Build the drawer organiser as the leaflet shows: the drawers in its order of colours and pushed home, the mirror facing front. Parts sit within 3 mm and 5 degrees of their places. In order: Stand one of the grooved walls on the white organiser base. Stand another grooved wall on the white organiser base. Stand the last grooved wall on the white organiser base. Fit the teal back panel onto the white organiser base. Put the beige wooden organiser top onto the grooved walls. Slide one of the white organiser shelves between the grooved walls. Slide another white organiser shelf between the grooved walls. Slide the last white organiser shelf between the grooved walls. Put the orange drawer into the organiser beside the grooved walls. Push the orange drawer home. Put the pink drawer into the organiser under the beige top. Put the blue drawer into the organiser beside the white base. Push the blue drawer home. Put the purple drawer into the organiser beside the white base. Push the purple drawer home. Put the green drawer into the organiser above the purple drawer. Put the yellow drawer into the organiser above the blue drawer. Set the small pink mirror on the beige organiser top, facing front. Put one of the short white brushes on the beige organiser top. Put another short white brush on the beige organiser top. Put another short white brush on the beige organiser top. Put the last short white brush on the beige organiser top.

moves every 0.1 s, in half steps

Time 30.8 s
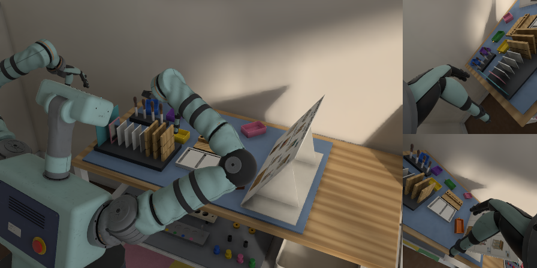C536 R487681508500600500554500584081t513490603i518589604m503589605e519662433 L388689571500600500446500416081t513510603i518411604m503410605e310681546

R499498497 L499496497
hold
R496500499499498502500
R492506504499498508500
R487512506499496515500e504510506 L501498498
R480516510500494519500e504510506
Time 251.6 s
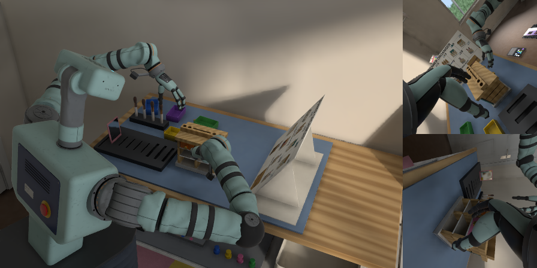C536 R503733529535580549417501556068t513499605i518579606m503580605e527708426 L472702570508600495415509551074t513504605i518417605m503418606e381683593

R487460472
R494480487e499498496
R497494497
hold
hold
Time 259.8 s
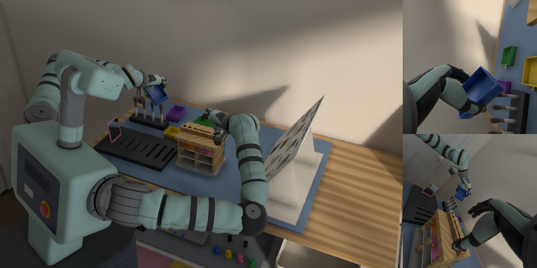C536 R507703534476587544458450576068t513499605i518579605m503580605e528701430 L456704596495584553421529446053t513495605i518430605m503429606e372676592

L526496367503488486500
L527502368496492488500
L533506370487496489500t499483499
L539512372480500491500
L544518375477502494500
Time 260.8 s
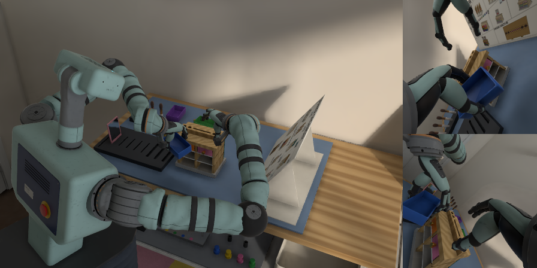C536 R507703534476587544458450576068t513499605i518579605m503580605e528701430 L480721531504598520425516436053t511495605i518430605m503429606e423673572

L540606463470514506500
L528608480475514504500
L516584491482510502500e488608504
L507556498489506500500e487572502
L502528501
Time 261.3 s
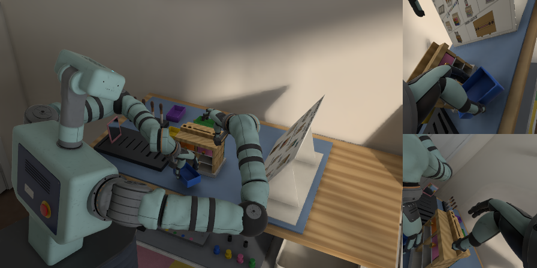C536 R507703534476587544458450576068t513499605i518579605m503580605e528701430 L488746525499600500419500442053t512495605i518430605m503429606e424701572

L498508499
hold
hold
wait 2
L497496501
L497496503
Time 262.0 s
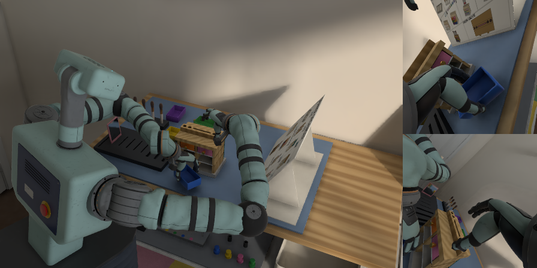C536 R507703534476587544458450576068t513499605i518579605m503580605e528701430 L488747525500600500418500442053t512495605i518430605m503429606e424702572

L497496503
hold
hold
L497504501502498501500
L497510501
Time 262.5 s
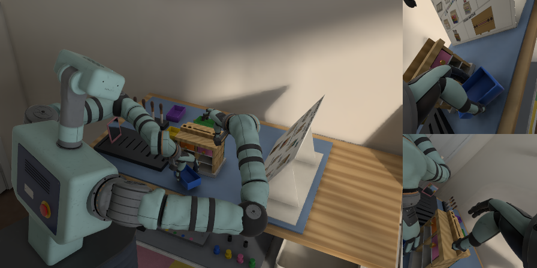C536 R507703534476587544458450576068t513499605i518579605m503580605e528701430 L488748526500600501419500442053t512495605i518430605m503429606e423703572

L497512501504496501500
L499512502
L498512499
L496514499
L497512501
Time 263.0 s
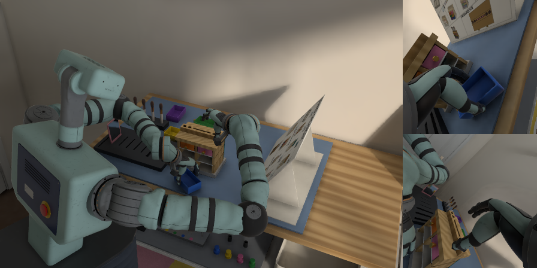C536 R507703534476587544458450576068t513499605i518579605m503580605e528701430 L488752526499600502420500441053t512495605i518430605m503429606e424705571

L498508499
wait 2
Rt500497500i500503500m500503500 Lt501487499i500509499m500504499
Lt500496500i500503500m500501500
Lt500501500i500499500m500499500
Lt500501500m500499500
Lt500502500i500498500m500498500
Lt500502500i500498500m500497500
L496498501t500506500i500492500m500493500
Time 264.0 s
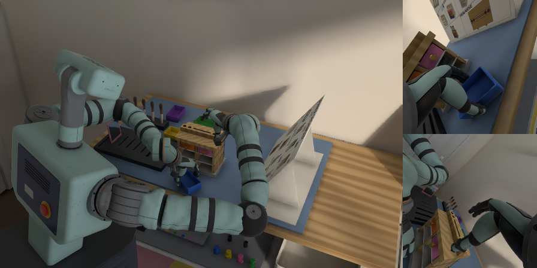C536 R507703534476587544458450576074t513496605i518582605m503583605e528701430 L488754526499600502420500441059t512499604i518427605m503426606e424706570

Lt501507500i500490500m500490500
Lt501505500
L498496499
hold
L498486499t500499500
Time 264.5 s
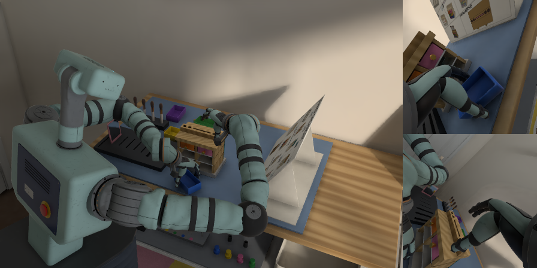C536 R507703534476587544458450576074t513496605i518582605m503583605e528701430 L488754526499600502420500441075t513505604i518418605m503417606e424706570

L498476499
L497464501
L496456501
L494452498
L492444497497502503500
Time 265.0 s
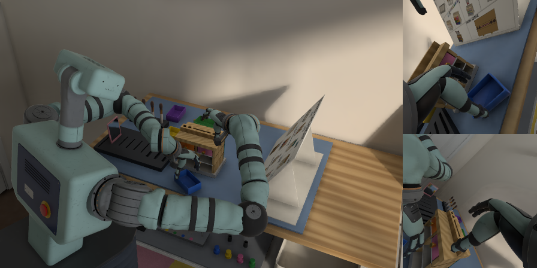C536 R507703534476587544458450576074t513496605i518582605m503583605e528701430 L487743526499600502419500441074t513504604i518418605m503417606e425699571

L487416500492506506500
L483388500489508507500
L480372497487508508500e485428514
L478366496485510507500
L475366498485510507500
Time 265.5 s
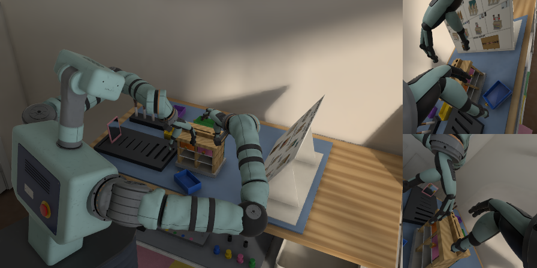C536 R507703534476587544458450575074t513496605i518582605m503583605e528701430 L483711525492599490415488448074t513504604i518418605m503417605e421680575

R496496499500502500500 L475366498485510507500e476424502
R491498495496508499500 L473364497483510507500e478432496
R484500490492518499500 L473366499483508505500e474434495
R474502484486532497500e500482489 L473366499487506502500e476432489
R465506479482544498500e500438470 L471366498487506500500e476434483
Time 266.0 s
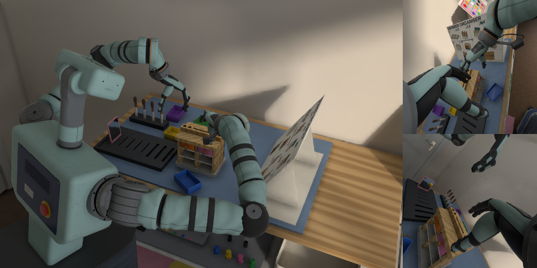C536 R503704531485590540473457586074t513496605i518582605m503583605e528697426 L476674524487597477412478457074t513504604i518418605m503417605e414659574

R461512478480550497500e500420477 L470368500488504498500e475438481
R461516478480550497500 L471366503489502494500e474440478
R464520483479552499500 L471368505489500490500e473442476
R464522487477554498500 L471370505491498484500e471444473
R465524490477554498500 L470370506493494478500e472448471
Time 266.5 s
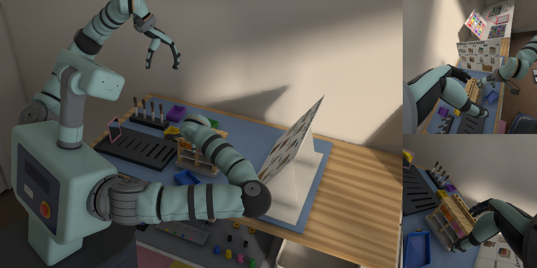C536 R494711526502597524519476595074t513496605i518582605m503583605e528682429 L469637525496594467410483460074t513504604i518418605m503417605e405641567

R467526493478554496500 L470368508494492475500e473452469
R467528493478554496500 L470370508499488468500e470456470
R468532493477552498500 L467372510501484460500e473462474
R472534496477552498500 L466378511506480453500e473472480
R473536499476552496500 L469388515510478448500e475480487
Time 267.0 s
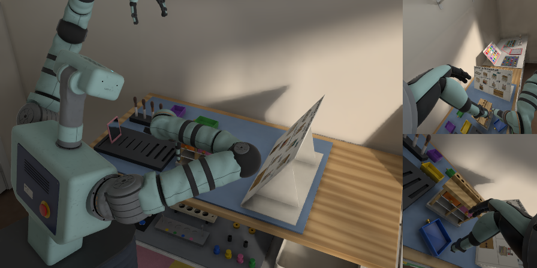C536 R487720524510599501564493577074t513496605i518582605m503583605e524672453 L462602528534589470416515449074t513504604i518418605m503417605e396628558

R474546501478548496500 L470400519515478446500e477490498
R478556507482540498500 L471414524519478445500
R486572514488526498500 L469432534527478448500
R495582521494514500500 L469452546531478454500
R503568522 L475482565534480463500
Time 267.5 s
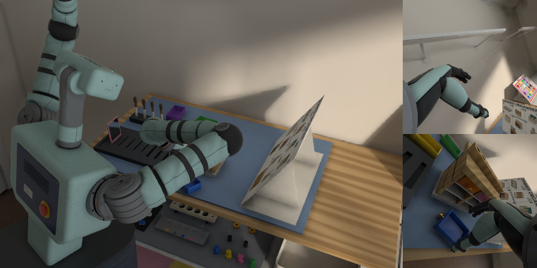C536 R483739527510598485582500557074t513496605i518582605m503583605e515672475 L454583539575567498444561444074t513504604i518418605m503417605e389628562

R509544518 L483514583535484474500
R507520509 L495550587530488487500
L506578585523490500500
L519594572515494512500e488578557
L526604558510498520500e492572546
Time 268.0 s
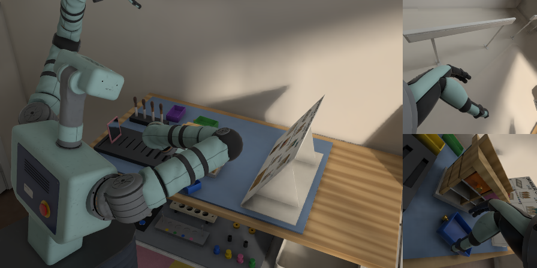C536 R485744529510598486582500558074t513496605i518582605m503583605e515677476 L455599562577560519453575455074t513504604i518418605m503417605e383648581

Re502510501 L533610545505502527500e491562537
L534614535501504532500e493554527
L533618526498504537500e499548521
L532620518494506540500e503540516
L531622509494510542500e510540514
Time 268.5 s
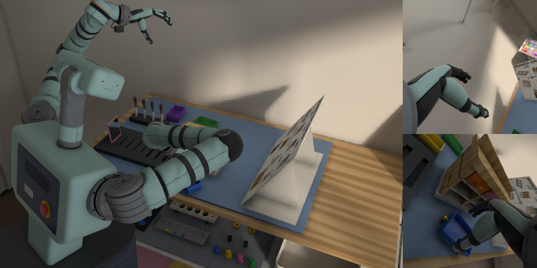C536 R485744529510598486582500558074t513496605i518582605m503583605e516678476 L465637572553583516427554458074t513504604i518418605m503417605e381662588

L527622501494512542500e515540512
L526624499491512544500
L525624496491512544500
L520620492491512539500
L514612490493510533500
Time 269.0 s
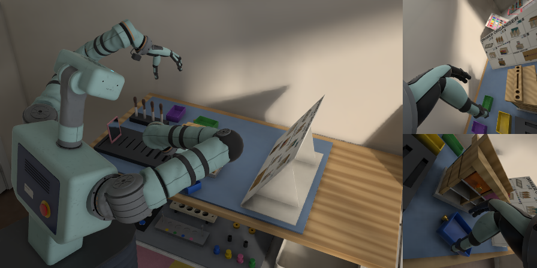C536 R485744529510598486582500558074t513496605i518582605m503583605e516678476 L471673571518598505408519465074t513504604i518418605m503417605e385672590

L508584490496506524500
L505552491497504514500e516528502
L502524494497502508500
hold
hold
hold
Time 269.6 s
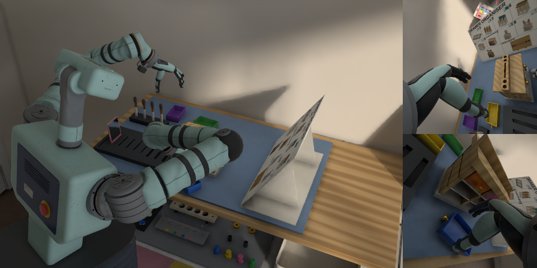C536 R485744529510598486582500558074t513496605i518582605m503583605e516678476 L471684570508600503406508467074t513504604i518418605m503417605e387677591

hold
hold
R501498498 L501496496
hold
L499496496
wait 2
R499512497
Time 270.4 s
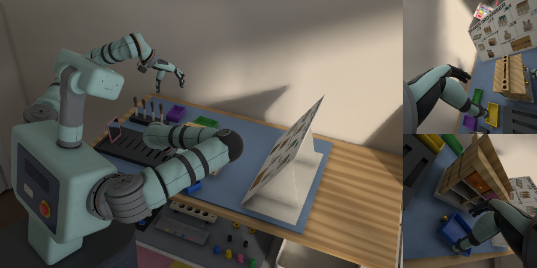C536 R485744529510598486582500558074t513496605i518582605m503583605e516678476 L472684570508600503406509467074t513504604i518418605m503417605e388677591

R499526497
R499532497
R499532497501498498500
R499522497
R499512497
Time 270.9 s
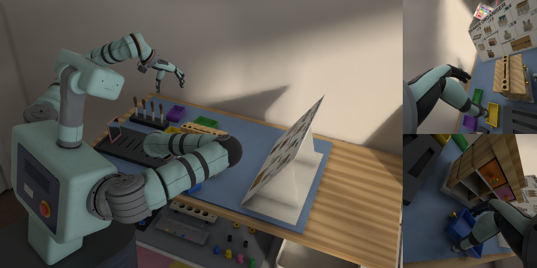C536 R485752529511598486581500558074t513496605i518582605m503583605e516684477 L472684570508600503406509467074t513504604i518418605m503417605e388677591

R499506497
hold
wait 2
Rt500505500i500495500m500495500
hold
hold
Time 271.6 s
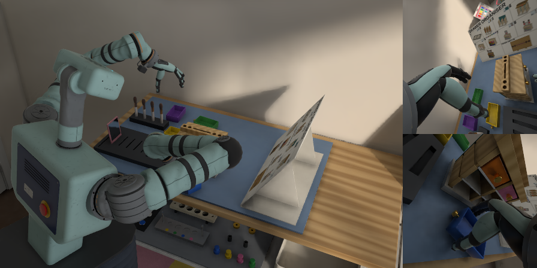C536 R485753529511598486581500558067t513499605i518578606m503579605e516685477 L472684570508600503406509467074t513504604i518418605m503417605e388677591

Rt500504500i500496500m500495500
Rt500505500i500496500m500495500
Ri500496500m500495500
Rt500504500i500496500m500495500
Rt500504500i500496500m500495500
Rt500499500i499500500m501500500
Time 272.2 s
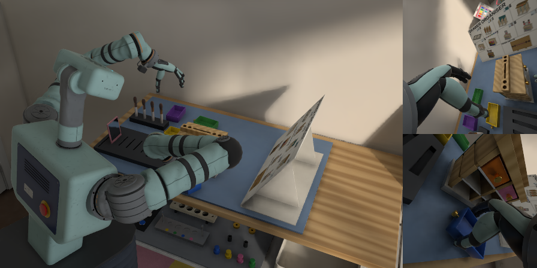C536 R485753529511598486581500558056t513505605i518573605m503573606e516685477 L472684570508600503406509467074t513504604i518418605m503417605e388677591

Rt500506500i500497500m500499499
Rt500513500i500494500m500497499
Rt501518499i500490500m500494499
hold
Rt501517498i499489499m500493499
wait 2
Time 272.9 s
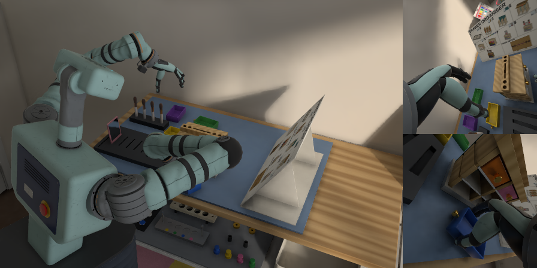C536 R485753529511598486581500558053t513507605i517572605m503572605e516685477 L472684570508600503406509467074t513504604i518418605m503417605e388677591

hold
hold
R499492497
R499488497
R499484497
R498478499
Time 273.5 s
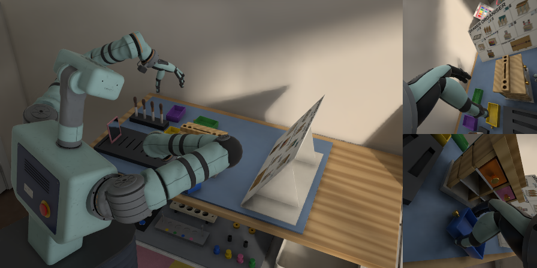C536 R485752529511598486581500558053t513506604i517572605m503572605e516683477 L472684570508600503406509467074t513504604i518418605m503417605e388677591

R498478499500494500500
R499484497500486500500
R502488494500474500500e521522471
R502486494500458500500
R503482492500448500500t499517499i500489500
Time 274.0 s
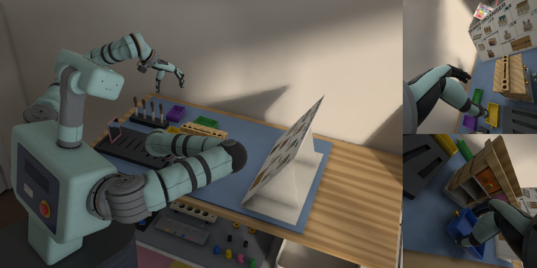C536 R485748529513598488567500574053t513506604i517572605m503572605e520685471 L472684570508600503406509467074t513504604i518418605m503417605e388677591

R504482489500444500500
R503484486499444502500
R505486485499444502500
R508488484500442500500
R508490484500442500500
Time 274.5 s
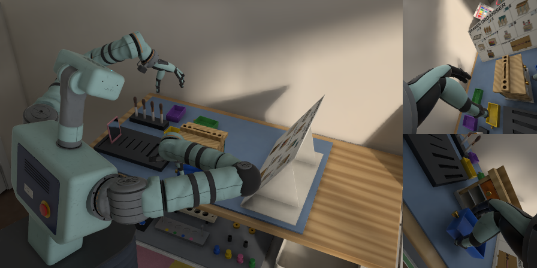C536 R487744526518598496518500598053t512506605i518572606m503572605e527689452 L472684570508600503406509467074t513504604i518418605m503417605e388677591

R508492484499442502500
R510494482499442502500
R512494483501442503500t502517498i500490499
R512496483499444502500
R512500485499444502500
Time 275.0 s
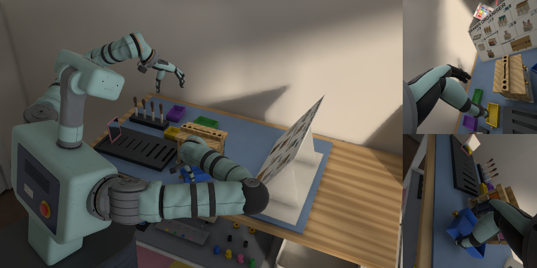C536 R490743522517598506463501593053t512506605i518572605m503572605e529688436 L472684570508600503406509467074t513504604i518418605m503417605e388677591

R511502487499442502500
R512504489499442502500
R512508491500442500500
R511510493500444500500
R510510497500446500500
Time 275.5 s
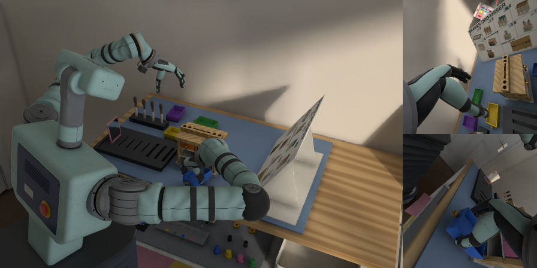C536 R493745519510599514420500560053t513506604i518572605m503572605e529690433 L472684570508600503406509467074t513504604i518418605m503417605e388677591

R504508501500452500500
R502506501500466500500
R500502500501482498500
hold
R498498499498498499500
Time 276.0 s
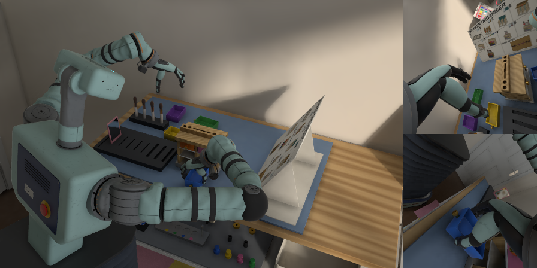C536 R494747520506598516407500536053t513506604i518572605m503572605e529694436 L472684570508600503406509467074t513504604i518418605m503417605e388677591

hold
hold
R502500505504502499500
R505502510507502498500
R506502513505500498500
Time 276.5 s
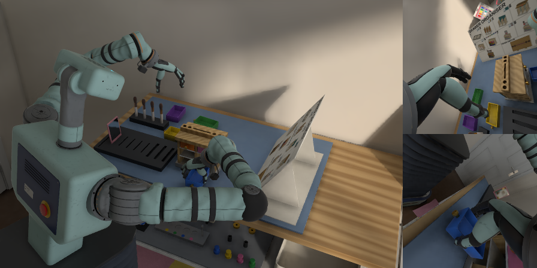C536 R495748521507598518407500536053t513506604i518572605m503572605e529695437 L472684570508600503406509467074t513504604i518418605m503417605e388677591

R504500512
R504498512
R505496510
R504496506
R502498501502502501500
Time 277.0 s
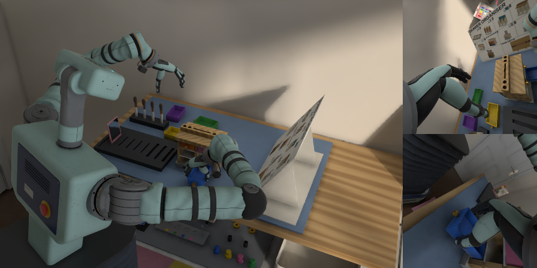C536 R497749524507598519407500536053t513506604i518572605m503572605e529696439 L472684570508600503406509467074t513504604i518418605m503417605e388677591

R499496502502506501500
R498496506501510498500
R497496508501510498500
R497496508500506500500
R499498504
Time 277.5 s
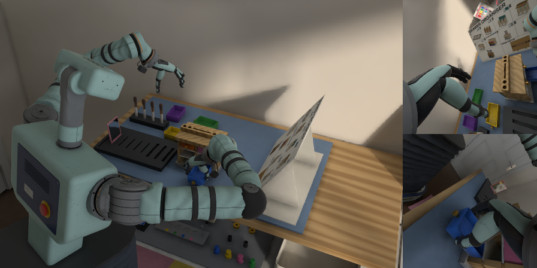C536 R497749526509598519409500542053t513506604i518572605m503572605e529696440 L472684570508600503406509467074t513504604i518418605m503417605e388677591

hold
hold
hold
R504496514
R511496529
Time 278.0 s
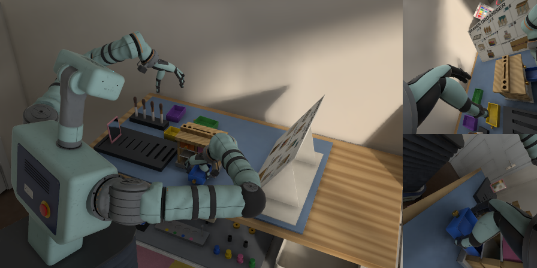C536 R498749529508598518409500542053t513506604i518572605m503572605e528696441 L472684570508600503406509467074t513504604i518418605m503417605e388677591

R512496527
R507496517
hold
R498496499
hold
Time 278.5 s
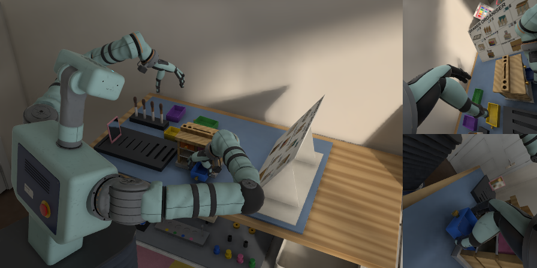C536 R500749532508598519409500542053t513506604i518572605m503572605e528697445 L472684570508600503406509467074t513504604i518418605m503417605e388677591

hold
Rt501513500i500492500m500495500
Rt500504500i500497500m500498500
Rt500499500i500501500m500501500
Rt500499500
Rt500499500i500502500m500502500
Rt500498500i500503500m500503500
Rt500495500i500506500m500506500
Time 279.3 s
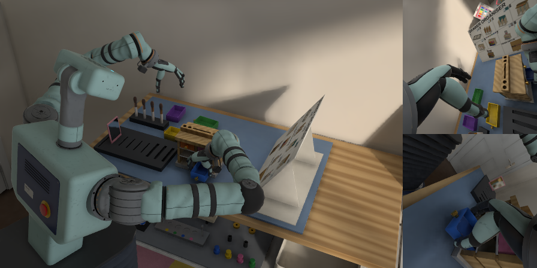C536 R500749532509598519409500542058t513504604i518574605m503575605e528697445 L472684570508600503406509467074t513504604i518418605m503417605e388677591

Rt500495500
hold
hold
R498498495
R488498475
R478496454e506488466
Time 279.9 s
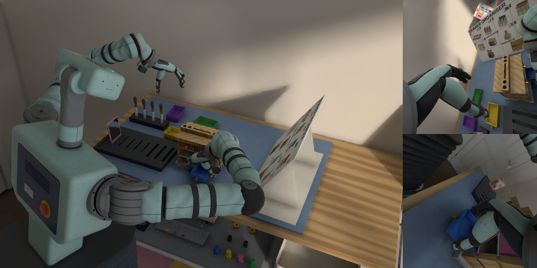C536 R499749530509598519409500542068t513499604i518579605m503580605e528697443 L472684570508600503406508467074t513504604i518418605m503417605e388677591

R476498449500502500500
R482502455503502499500
R495502466507504498500
R504502476510506495500
R515506482513508494500
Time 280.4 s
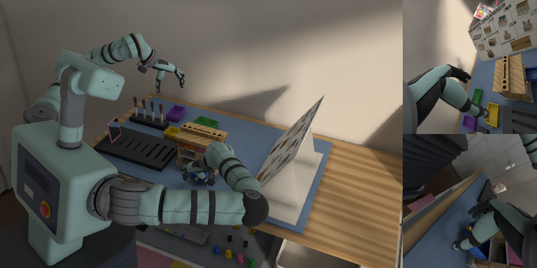C536 R496750520512596523411500546068t513499604i518579605m503580605e529695431 L472684570508600503406509467074t513504604i518418605m503417605e388677591

R522508493513510492500
R524504521516512491500
R525498549518512491500
R521498556516510491500
R517500548512508491500
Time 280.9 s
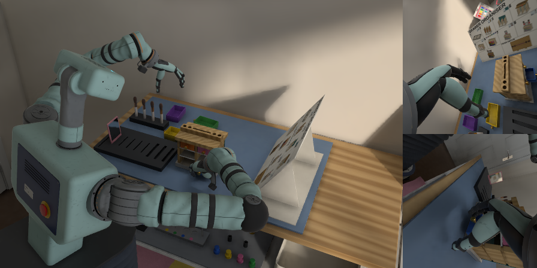C536 R503751528523591535416500554068t513499604i518579605m503580605e529698431 L472684570508600503406509467074t513504604i518418605m503417605e388677591

R513498536
R509496522503502499500
R503496510
R498496499
R491498484
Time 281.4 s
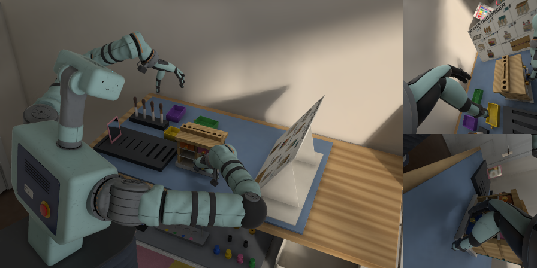C536 R506751533525589537417500556068t513499604i518579605m504579605e529699435 L472684570508600503406509467074t513504604i518418605m503417605e388677591

R484494467
R482474462
R482456466
R488468479
R496488494 L498498499
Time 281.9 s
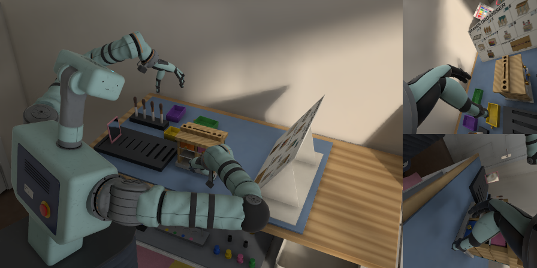C536 R502745525525589538417500556068t513499604i518579605m503580605e529694428 L472684570508600503406509467074t513504604i518418605m503417605e388677591

hold
hold
hold
hold
hold
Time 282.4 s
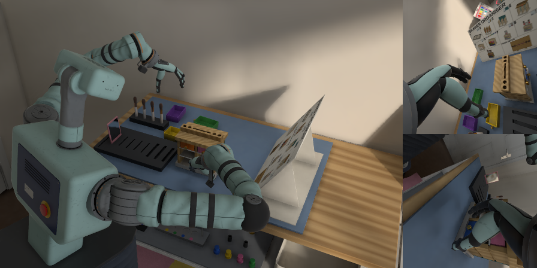C536 R502745525525589537417500556068t513499604i518579605m503580605e529694428 L472684570508600503406509467074t513504604i518418605m503417605e388677591

R496496499
hold
hold
R493486491496508505500 L498508516500494500500t500497500i500503500m500502500
R485472482491516514500 L501522539500488500500t500491500i500508500m500508500
R476450479485526524500e499460497 L503538569498480499500t500488500i500512500m500511500
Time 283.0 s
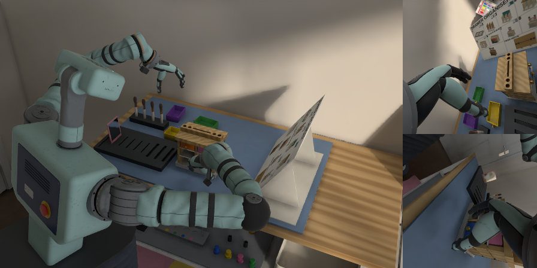C536 R500742523523592533421497561068t513499604i518579605m503580605e529692427 L472687574508600503407508463068t513501605i518421605m503419606e387679591

R471428481478534533500 L507554594497472501500t500488500i500512500m500512500
R472416488477538536500 L507564606499468502500t500488500i500512500m500512500
R476416496477538536500 L508570611499466502500t500489500i500512500m500512500
R481432500482530528500 L508572611499464502500t500489500i500512500m500512500
R487454500490520518500 L508570609499464502500t500490500m500512500
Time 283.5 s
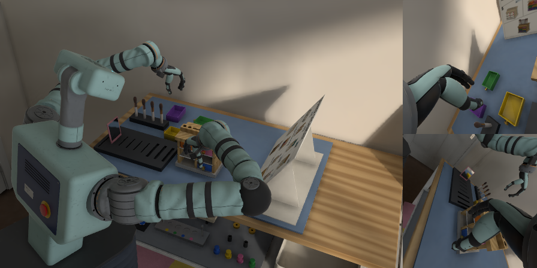C536 R493723520500599510448491585068t513499604i518579605m503580605e528678427 L475705603505600502423505437032t513483605i518440606m503438606e386690593

R494476500494510511500 L509572607499466502500t500492500i500506500m500506500
L510574605499466502500t500497500i500504500m500505500
L509576607501466503500i500502500
L508578603502466501500t500495499i500504499m500504499
L507582594502466501500t500498500i500501500m500501500
